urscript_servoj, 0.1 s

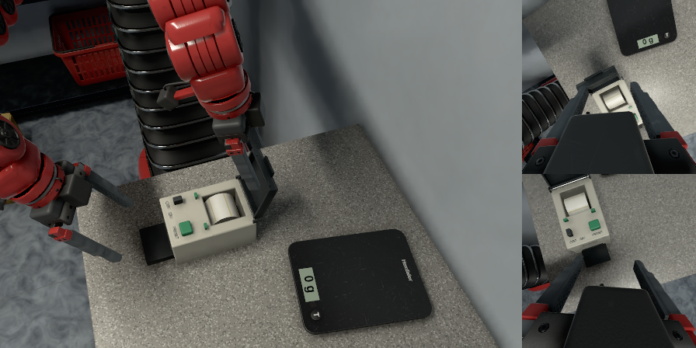R joints 65 26 -29 5 19 -33 -71, 663 -234 1054, 10 47 -88, 92 -38 -10, 80. L joints -62 32 24 3 -19 -36 76, 652 -10 1115, 5 24 -97, 92 -38 -5, 67. Torso joints 806. Camera 1078 -157 1693, -56 21 -80, 33 94 2
servoj([1.1282, 0.4525, -0.5001, 0.0832, 0.3287, -0.5809, -1.2305]) # right
rq_move(0) # right
servoj([-1.0735, 0.5544, 0.4113, 0.0592, -0.3329, -0.6219, 1.3283]) # left
rq_move(41) # left
set_torso([0.806])

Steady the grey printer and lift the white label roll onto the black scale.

servoj([1.0942, 0.4407, -0.4466, 0.0550, 0.3737, -0.5607, -1.5095]) # right
servoj([-0.9919, 0.5573, 0.3141, 0.0280, -0.3437, -0.6078, 1.6424]) # left
